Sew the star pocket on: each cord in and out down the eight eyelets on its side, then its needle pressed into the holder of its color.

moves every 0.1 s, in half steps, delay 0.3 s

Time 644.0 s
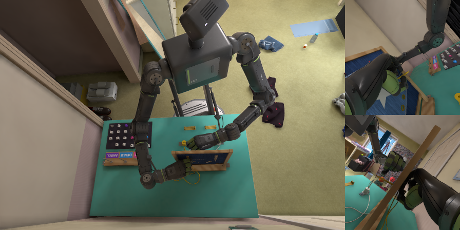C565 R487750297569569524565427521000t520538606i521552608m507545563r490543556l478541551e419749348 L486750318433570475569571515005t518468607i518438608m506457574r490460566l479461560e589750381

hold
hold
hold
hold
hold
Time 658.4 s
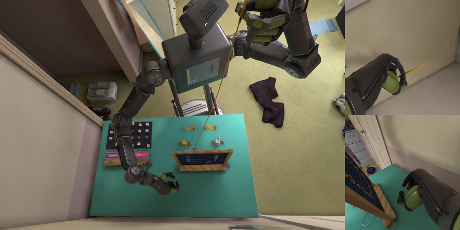C565 R469756280560572536555496417006t517532607i518562608m506544574r490540566l478539559e399734352 L520571331407471477473510596000t518462607i520448608m506455563r490457556l478458551e592655364

hold
hold
hold
hold
R505496503507506500500 L498518503501508498500
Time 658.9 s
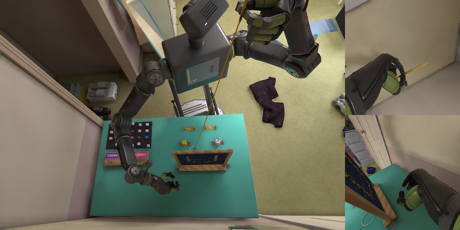C565 R468756280560572536555496417006t517532607i518562608m506544574r490540566l478539559e399734352 L520571331407471477473510596000t518462607i520448608m506455563r490457556l478458551e592655364

R509494501519514501500 L489538502505514496500
R512494501525518503500 L483562496511520495500
R512494504528518503500 L476578495513526495500
R512494504529518501500 L473590496516530494500
R512494504529520501500 L471596496516530494500
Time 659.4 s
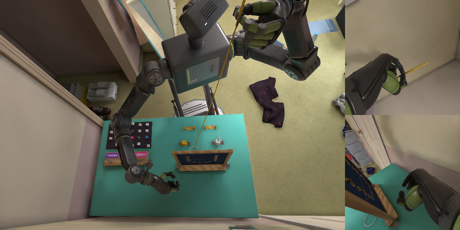C565 R470755280562569538549504413006t517532607i518562608m506544574r490540566l478539559e398733351 L518577331405473483480507598000t518462607i520448608m506455563r490457556l478458551e593661362

R511494505528520503500 L470600498518528496500
R510494507529520504500 L471598499520526497500e502572487
R511492508529520504500 L472598497521524495500
R511494508528518503500 L475600497520522497500
R511494508528518503500 L474600499521520498500e503570500
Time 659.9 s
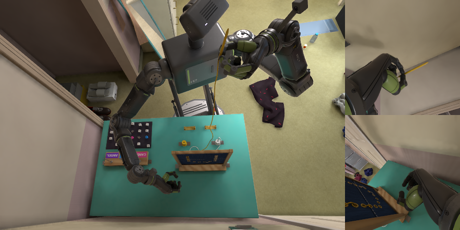C565 R473754281568559544533529410006t517532607i518562608m506544574r490540566l478539559e398731349 L510603330403478504506491599000t518462607i520448608m506455563r490457556l478458551e593681356

R511494508530520502500 L474600499521518498500e508570506
R513494509530520502500 L477600498523516499500
R512494511528520503500 L477602498523516499500
R512492511528520503500 L476600500523514499500t501492496i501511492
R511494513529518504500 L476602500524510500500
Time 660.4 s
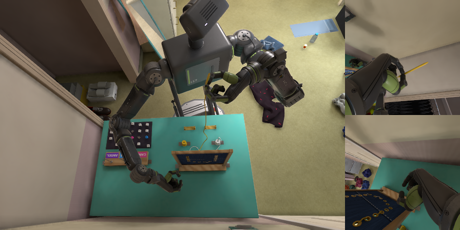C565 R475753282575549545517552416006t517532607i518562608m506544574r490540566l478539559e398730348 L503628330404477518523473594000t518462607i520448608m506455563r490457556l478458551e594697356

R513494512530518502500 L477604501524508500500
R512494514529520501500 L479602502524508500500
R512494514528520503500 L479602502527506500500
R511494515529518504500e503490492 L479604502527504500500
R513494517529518504500 L480604503527504500500
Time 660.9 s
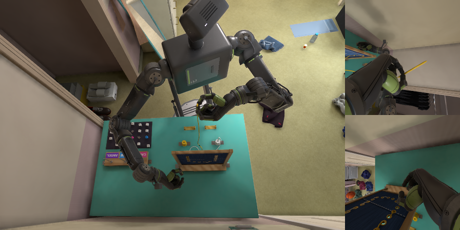C565 R478752284582538543501573432006t517532607i518562608m506544574r490540566l478539559e399729346 L496657329407472523534453582000t518462607i519448608m506455563r490457556l478458551e593718359

R511494515528520503500 L482602502527502500500
R513494517529520501500 L482604502527500500500
R512494518529518501500 L482604504529500501500
R510494517525514503500 L482602504529498501500
R508494513518512503500 L483602503529496501500
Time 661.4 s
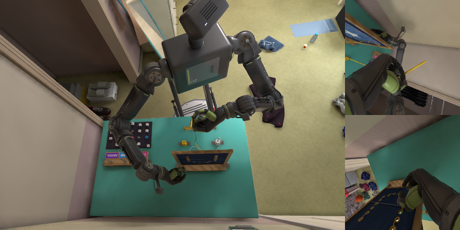C565 R482750288589529535488590458006t517532607i518562608m506544574r490540566l478539559e400728345 L490688329408466518537432564000t518462606i519448608m506455563r490457556l478458551e590739371

R505496506509506501500 L485604504529494501500
R502498504503502500500 L484604506530494499500
L484604506530492499500
L487602505532490500500t501490494i502510494
R502496501 L485602507533490499500
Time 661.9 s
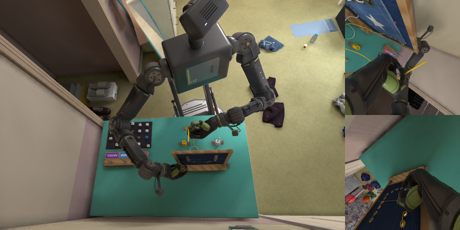C565 R484750290592524530483595476006t517532607i518562608m506544574r490540566l478539559e400728344 L485717329408461505537418544000t518462606i519448608m506455563r490457556l478458551e588752384

L485602507531490498500
L488594506530490499500
L489584505527490500500
L492564504520492500500e489512519
L494542505513494499500
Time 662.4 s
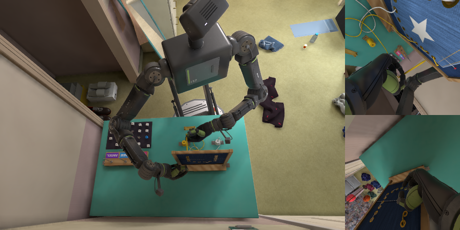C565 R484749290592524530483596476006t517532607i518562608m506544574r490540566l478539559e400728344 L480742330408463487534409523000t518462606i519448608m506455563r490457556l478458551e584759394

L498520503508496499500
hold
hold
hold
hold
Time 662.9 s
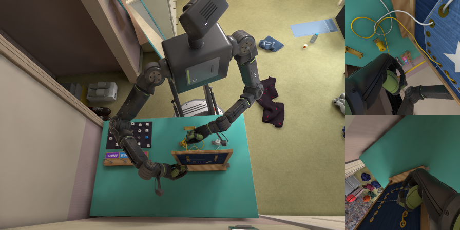C565 R484749290592524530483596476006t517532607i518562608m506544574r490540566l478539559e400728344 L478758330409467475532406509000t518462606i519448608m506455563r490457556l478458551e581763400

hold
hold
hold
R500498503
L501498498
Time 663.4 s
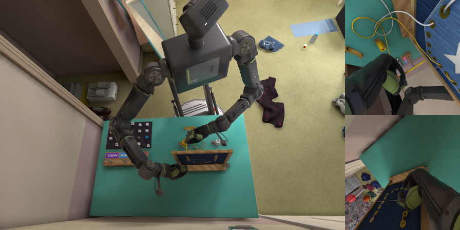C565 R484749290592524530483596476006t517532607i518562608m506544574r490540566l478539559e400728344 L478758330409467475532406509000t518462606i519448608m506455563r490457556l478458551e581763400

hold
hold
hold
hold
L501496491491498499500
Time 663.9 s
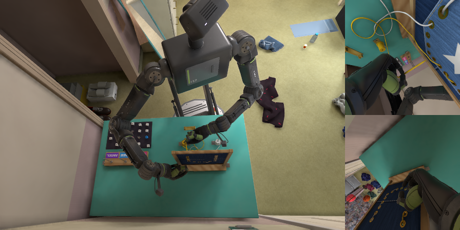C565 R484749290592524530483596476006t517532607i518562608m506544574r490540566l478539559e400728344 L478758329409467475532406509000t518462606i519448608m506455563r490457556l478458551e581763399

L502494480486496500500
L503494478488496499500
L504494481
L504496483
L503496482499498502500
L497500480494486501500
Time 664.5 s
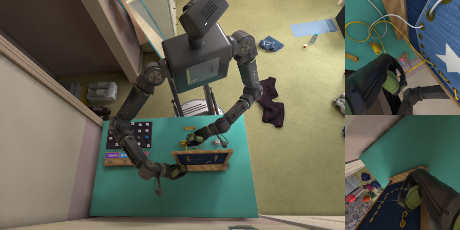C565 R484749290592524530483596476006t517532607i518562608m506544574r490540566l478539559e400728344 L478757325409466475531406516000t518462606i519448608m506455563r490457556l478458551e580762397

L490502476491476499500
L490502473490470500500
L494500471490468500500
L501500471493474500500
L507496473497484500500
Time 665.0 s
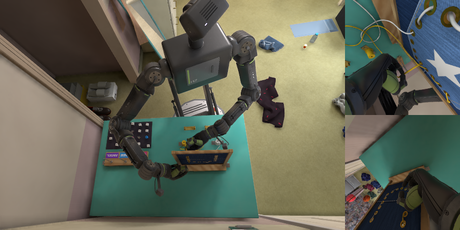C565 R484749290592524530483596476006t517532607i518562608m506544574r490540566l478539559e400728344 L478758319412465468529407523000t518462606i519448608m506455563r490457556l478458551e576764398

L513494472
L514494473
L510494483
hold
hold
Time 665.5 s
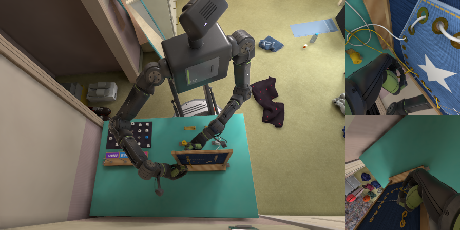C565 R484749290592524530483596476006t517532607i518562608m506544574r490540566l478539559e400728344 L478757310420462454524409533000t518462606i519448608m506455563r490457556l478458551e566767401

hold
hold
hold
hold
hold
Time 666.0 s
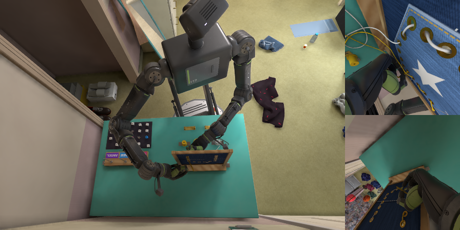C565 R484749290592524530483596476006t517532607i518562608m506544574r490540566l478539559e400728344 L479757308420462454524409532000t518462606i519448608m506455563r490457556l478458551e567766399

hold
R509508509502502501500
R516520512
R521522512
R521516512
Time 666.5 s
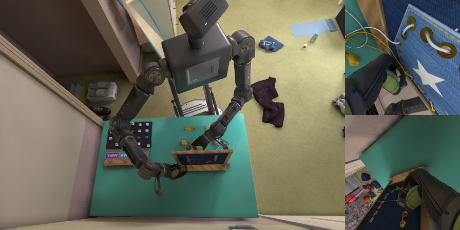C565 R484749290592524530483596476006t517532607i518562608m506544574r490540566l478539559e400728344 L479757308420462454524409532000t518462606i519448608m506455563r490457556l478458551e567766399

R523510512
R520506510
R513500507500502500500
hold
hold
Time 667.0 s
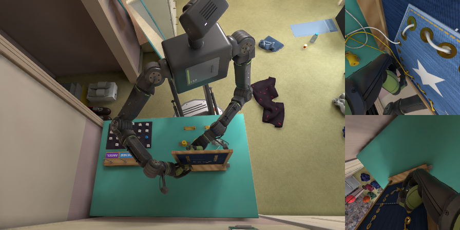C565 R489754293592524529483596477006t517532607i518562608m506544574r490540566l478539559e402730345 L479757308420462454524409532000t518462606i519448608m506455563r490457556l478458551e567766399

hold
Rt500505500i501495500
hold
Ri500495500
Ri500495500
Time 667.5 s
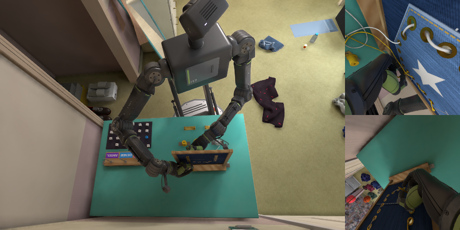C565 R490755293593524529482596477005t517533607i518561608m506544574r490540566l478539559e402731345 L479757308419462454524409532000t518462606i519448608m506455563r490457556l478458551e567766399

Ri500495500
Rt500496500i501495500
Rt500499499i500498499
Rt501505497i501495496m500500498r500500498l501500499
Rt501510495i501492494m500500497r500500497l501500497
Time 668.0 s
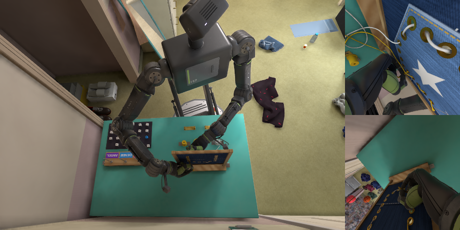C565 R490755293593524529482596477000t517537607i519555609m506543574r490540566l478539559e402731345 L479757308420462454524409532000t518462606i519448608m506455563r490457556l478458551e567766399

Rt501510495i502492495
Rt501509496i502491495m500500497r500500497
Rm500500497r500500497l500500498
Rm500500497l500500498
Rm500500497r500500497l500501498
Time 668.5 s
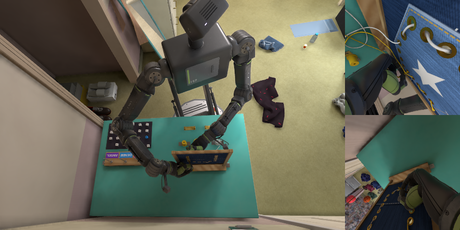C565 R490755293593524529482596477000t518538605i520553607m506544571r490540563l479539557e402731345 L479757308420462454524409532000t518462606i519448608m506455563r490457556l478458551e567766399

hold
Rm500500497r500501497l500501498
hold
Rm500500497r500501498l500501498 Lt501491495i502509494m500500501l500500501
Lt500497497i501502497m500501505r500501504
Lt499503499i499494499m500501510r500504506l501502505
Rm500501499r500501499l500501499 Lt499506500i499491499r500502505l501503508
Lt499507501i498491500m500500504
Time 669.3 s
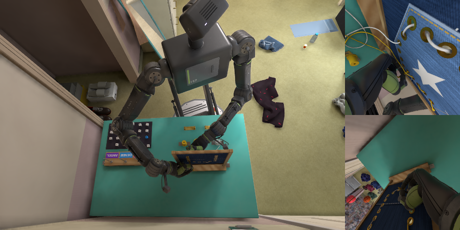C565 R490755293593524529482596477000t517538606i519553608m506544564r490541557l478541552e402731345 L479757308420462454524409532000t518462606i519447608m506456563r490457556l478458551e567766399

Lt500504501i499495501m500500502r500500502
Rr499501499 Lm500500502r500500502
Lr500500502
Li500501500r500500502
Lr500500502
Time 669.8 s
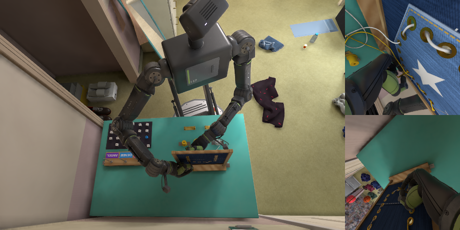C565 R490755293593524529482596477000t517538606i519553608m506545563r490542556l478542551e402731345 L479757308420462454524409532006t517468606i518437608m507457574r490460564l479461559e567766399

L508502506
L518506513e523498509
R507496493 L524510525
R513494478 L526514533497500500500
R520492462 L527514541497502498500
R525490451 L534506546493506493500
R520478455495498497500 L539494545485512487500
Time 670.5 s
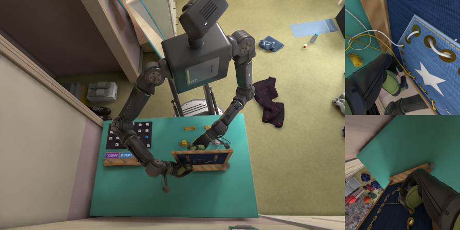C565 R491754292593524529482596477000t517538606i519553608m506545563r490542556l478542551e404731343 L483759311419462454524409532005t517468606i518438608m507457574r490460566l479461559e572766403

R508458469487496491500 L545478540480520480500
R493434485479494485500 L550468536473526476500e599450475
R481414499472492477500i502490493r500501500 L553464536469528471500e604436468
R474404509467492474500 L554462531469530471500e594430471
R472400512467492474500 L553462528469532471500e581430476
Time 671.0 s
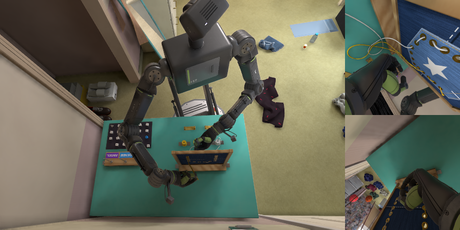C565 R495750281593522529486595473000t517538606i519553608m506545563r490542556l478542551e411731337 L492759321413466465519410540005t517468606i518438608m507457574r490460566l479461559e586763407

R474400513467490474500 L553464526469532471500e570432481
R474402516467490474500 L553466523471532472500e558436487
R474402519468490472500 L552466520471530475500e546444491
R473402520467490471500 L546468518471530475500
R473404525465490473500 L537474514476526478500
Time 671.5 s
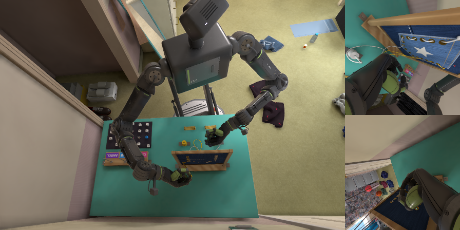C565 R488722283594509533513582443000t517538606i520552608m506545563r490543556l478542551e401727343 L507750331400490501509422562005t517468606i518438608m507457574r490460566l479461559e612742400

R471402526465490473500 L527480510482518484500
R474406530465490470500 L518488506490510490500
R473410535463488469500
R476430537464488472500
R482460536467490474500
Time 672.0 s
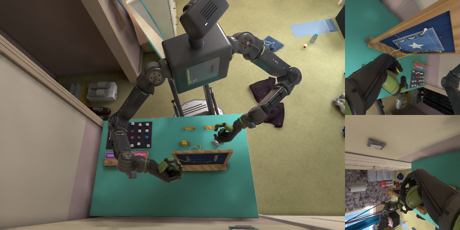C565 R480695290591497541536553424000t517538606i520552608m506545563r490543556l478542551e398727346 L518745335403512523510435575005t517468606i518438608m507457574r490460566l479461559e619733399

R491492530475492480500
R499518522485494487500
R503522512493498493500
R504512505
hold
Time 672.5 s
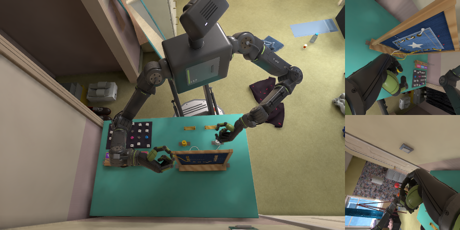C565 R475684298585490551552519417000t517538606i520552608m506545563r490543556l478542551e402736350 L518745335404513524510435576005t517468606i518438608m507457574r490460566l479461559e619733399

R500498503500498500500
hold
hold
hold
hold
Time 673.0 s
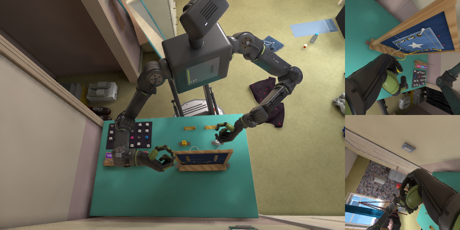C565 R475686299585489552553517417000t517538606i520552608m506545563r490543556l478542551e403738351 L518745335404513523510435576005t517468606i518438608m507457574r490460566l479461559e619733399

hold
hold
Rt502508497
hold
hold
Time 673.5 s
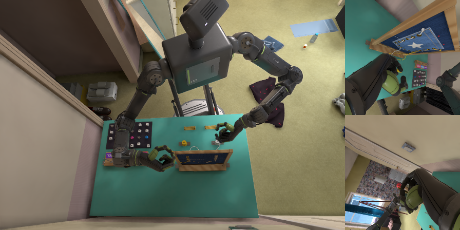C565 R475686299584489553554517417000t517538606i520552608m506545563r490543556l478542551e403738351 L518745335404513523510435576005t517468606i518438608m507457574r490460566l479461559e619733399

hold
hold
hold
R500504507492500497500
R499508512486500495500
R498510513486500495500
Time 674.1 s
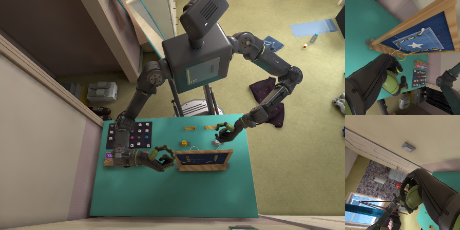C565 R475686299584489553554517417000t518538606i520552608m506545563r490543556l478542551e403738351 L518745335404513523510435576005t517468606i518438608m507457574r490460566l479461559e619733399

R498508513489500495500
R500504514493500495500
R501500513
R501498513
R501500513
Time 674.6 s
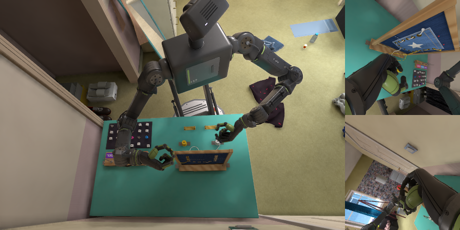C565 R474689301584491553554506416000t518538606i520552608m506545563r490543556l478542551e405743354 L518745335404513523510435576005t517468606i518438608m507457574r490460566l479461559e619733399

R500512510
R501524506499500502500
R499540504499500504500
R498558503503498507500
R497566500504498505500
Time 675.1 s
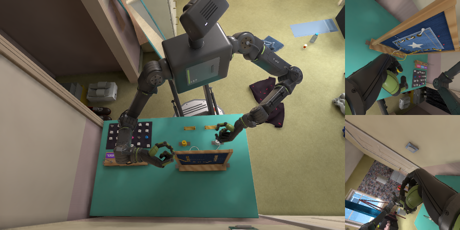C565 R474690304584490554554506416000t518538606i520552608m506545563r490543556l478542551e405744356 L518745335404513523510435576005t517468606i518438608m507457574r490460566l479461559e619733399

R496566499504500505500
R496560502
R496550502501500506500
R498532503
R499516502
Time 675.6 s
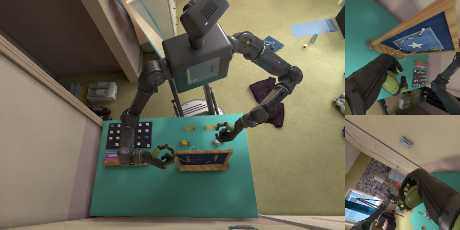C565 R474704304584493554554508416000t521538607i520552608m506545563r490543556l478542551e406749362 L518745335404513523510435576005t517468606i518438608m507457574r490460566l479461559e619733399

hold
hold
R499486502500502500500
R498464499497506500500t497508495
R495432497493512500500
